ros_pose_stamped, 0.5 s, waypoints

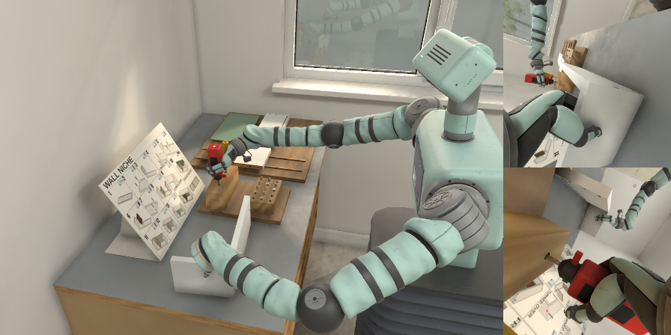R 730 -203 159, 90 26 -36, -25 97 7, 23, tips 14 6 104, 19 46 100, 4 38 92. L 598 180 86, 39 0 -92, 3 100 1, 11, tips 15 -25 104, 21 -49 105, 5 -48 105. Base. Camera 268 936 912, 22 -82 -52, -97 -25 -2
right_pose: {position: {x: 0.7303, y: -0.2029, z: 0.1591}, orientation: {x: -0.086, y: 0.820, z: 0.098, w: 0.557}}
right_gripper: {position: 0.0231}
right_thumb: {thumb_x: 0.0144, thumb_y: 0.0059, thumb_z: 0.1039}
right_index: {index_x: 0.0186, index_y: 0.0456, index_z: 0.1004}
right_middle: {middle_x: 0.0042, middle_y: 0.0375, middle_z: 0.0916}
left_pose: {position: {x: 0.5980, y: 0.1797, z: 0.0864}, orientation: {x: 0.014, y: 0.980, z: 0.001, w: 0.197}}
left_gripper: {position: 0.0112}
left_thumb: {thumb_x: 0.0153, thumb_y: -0.0246, thumb_z: 0.1038}
left_index: {index_x: 0.0210, index_y: -0.0491, index_z: 0.1050}
left_middle: {middle_x: 0.0055, middle_y: -0.0476, middle_z: 0.1051}
base: {forward: 0.0000, left: 0.0000, turn_left: 0.000}

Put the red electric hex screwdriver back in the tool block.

right_pose: {position: {x: 0.7310, y: -0.2019, z: 0.1595}, orientation: {x: -0.087, y: 0.821, z: 0.098, w: 0.555}}
right_gripper: {position: 0.0806}
right_thumb: {thumb_x: 0.0127, thumb_y: -0.0148, thumb_z: 0.1010}
right_index: {index_x: 0.0199, index_y: 0.0895, index_z: 0.1027}
right_middle: {middle_x: 0.0058, middle_y: 0.0846, middle_z: 0.1040}
left_pose: {position: {x: 0.5991, y: 0.1799, z: 0.0849}, orientation: {x: 0.016, y: 0.980, z: -0.001, w: 0.199}}
left_gripper: {position: 0.0000}
left_thumb: {thumb_x: 0.0201, thumb_y: -0.0654, thumb_z: 0.0798}
left_index: {index_x: 0.0152, index_y: -0.0271, index_z: 0.0930}
left_middle: {middle_x: 0.0035, middle_y: -0.0275, middle_z: 0.0918}
base: {forward: 0.0001, left: -0.0004, turn_left: 0.000}
